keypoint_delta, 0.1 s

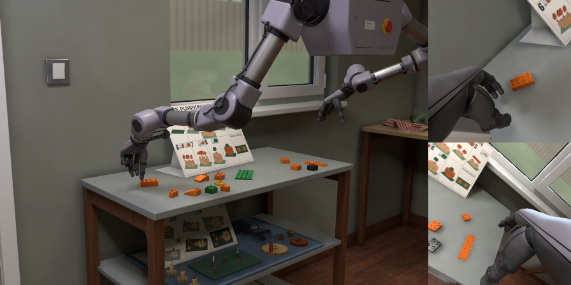R 506 279 2039, 0 100 0, -65 0 76, 96, tips 15 -12 123, 26 105 124, 5 106 125, -16 106 122, -40 102 103. L -263 414 1618, 0 100 0, 52 0 -86, 42, tips 15 -18 124, 23 -75 126, 5 -75 125, -11 -40 66, -27 -38 60. Base. Camera 477, 0 18 98, 100 0 0

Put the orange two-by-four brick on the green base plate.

R500500500 L504499511500500495500500505t500500500i500500500m500500500r500500500l500500500 B500500500
